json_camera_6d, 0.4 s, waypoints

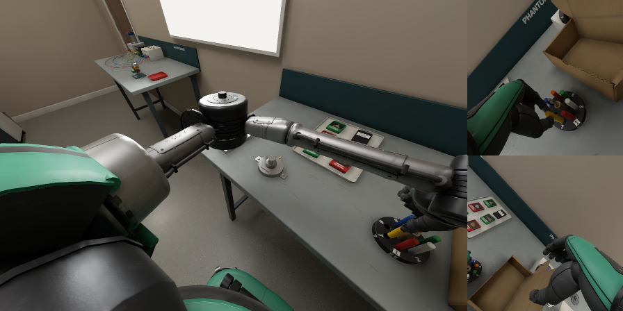R 498 -17 22, 7 69 72, 55 -63 55, 70, tips 15 4 125, 21 89 126, 4 89 125, -12 90 122, -27 88 109. L 360 140 317, 8 68 73, -88 39 -28, 0, tips 16 -36 124, 16 -58 126, 7 -45 63, -10 -43 56, -22 -42 51. Base. Head 33 40. Camera 1292, -7 -69 -72
{"right": {"position": [0.498, -0.017, 0.022], "rotation": [-0.835, -0.358, 0.419, 0.547, -0.632, 0.549], "gripper": 0.070, "thumb": [0.015, 0.004, 0.125], "index": [0.021, 0.089, 0.126], "middle": [0.004, 0.089, 0.125], "ring": [-0.012, 0.090, 0.122], "little": [-0.027, 0.088, 0.109]}, "left": {"position": [0.360, 0.140, 0.317], "rotation": [0.471, 0.616, -0.631, -0.879, 0.389, -0.276], "gripper": 0.000, "thumb": [0.016, -0.036, 0.124], "index": [0.016, -0.058, 0.126], "middle": [0.007, -0.045, 0.063], "ring": [-0.010, -0.043, 0.056], "little": [-0.022, -0.042, 0.051]}, "base": [0.000, 0.000, 0.000], "head": [0.576, 0.698]}

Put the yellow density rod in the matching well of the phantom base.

{"right": {"position": [0.498, -0.017, 0.023], "rotation": [-0.834, -0.357, 0.420, 0.547, -0.632, 0.549], "gripper": 0.070, "thumb": [0.015, 0.004, 0.125], "index": [0.021, 0.090, 0.126], "middle": [0.004, 0.089, 0.125], "ring": [-0.012, 0.090, 0.122], "little": [-0.027, 0.091, 0.108]}, "left": {"position": [0.361, 0.152, 0.330], "rotation": [0.472, 0.618, -0.629, -0.875, 0.419, -0.245], "gripper": 0.000, "thumb": [0.018, -0.049, 0.119], "index": [0.018, -0.045, 0.121], "middle": [0.007, -0.045, 0.063], "ring": [-0.010, -0.043, 0.056], "little": [-0.022, -0.042, 0.051]}, "base": [0.000, 0.000, 0.000], "head": [0.575, 0.698]}
